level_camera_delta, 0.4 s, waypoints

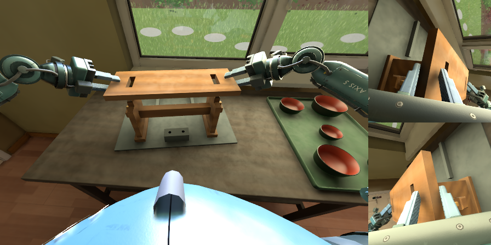R 171 262 456, -70 53 48, 62 78 3, 36. L -247 261 426, 61 53 59, 62 -78 6, 35. Base. Camera 478, 0 73 68, 100 0 0

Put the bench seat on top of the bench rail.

R501502467501498497464 L504501466500501503465 B500500500
